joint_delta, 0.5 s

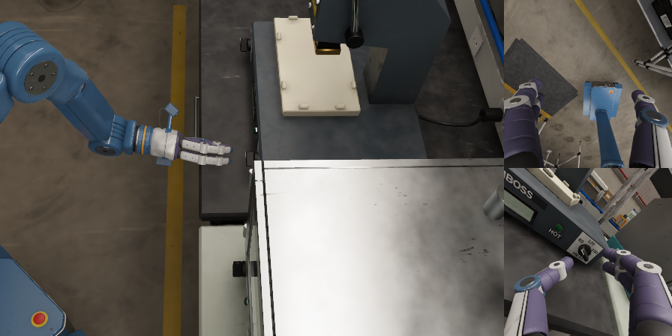R joints 107 -2 90 -125 -74 -146, 671 -392 981, 63 -77 -12, -50 -52 69, 43, tips 0 -31 145, 12 30 146, -12 30 146. L joints 133 0 64 0 -67 90, 659 226 1114, 0 0 -100, 0 -100 0, 126, tips 0 75 145, 12 -74 147, -12 -74 147. Torso joints 792. Camera 166 -857 2000, 43 33 -84, 67 -74 5

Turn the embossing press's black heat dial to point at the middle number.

R458546424458525474482t500510500i500491500m500491500 L501501501500501500500
